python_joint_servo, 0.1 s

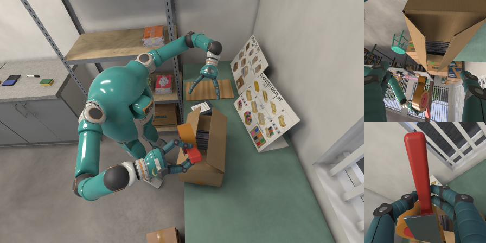R joints 59 66 -1 87 -71 61 -67, 585 -273 484, 62 77 -16, 43 -50 -75, 16, tips 0 -18 144, 12 14 146, -12 16 147. L joints 89 77 -55 99 -46 67 58, 468 126 353, 6 -75 -66, 97 19 -13, 126, tips 0 75 145, 12 -74 147, -12 -74 147. Torso joints 477. Base. Camera 738 -532 1015, -34 53 -78, 89 45 -9
right.servo_j([1.037, 1.159, -0.025, 1.527, -1.232, 1.060, -1.161])
right.gripper.move(0.016)
right.move_thumb(0.000, -0.018, 0.144)
right.move_index(0.012, 0.014, 0.146)
right.move_middle(-0.012, 0.016, 0.147)
left.servo_j([1.554, 1.338, -0.966, 1.734, -0.810, 1.165, 1.005])
left.gripper.move(0.126)
left.move_thumb(0.000, 0.075, 0.145)
left.move_index(0.012, -0.074, 0.147)
left.move_middle(-0.012, -0.074, 0.147)
torso.move(0.477)
base.move(0.000, 0.000, 0.000)

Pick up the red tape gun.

right.servo_j([1.016, 1.182, -0.022, 1.475, -1.232, 1.046, -1.102])
right.gripper.move(0.001)
right.move_thumb(0.000, 0.006, 0.133)
right.move_index(0.012, -0.003, 0.138)
right.move_middle(-0.012, -0.007, 0.136)
left.servo_j([1.600, 1.347, -1.012, 1.785, -0.917, 1.152, 1.106])
left.move_index(0.012, -0.073, 0.147)
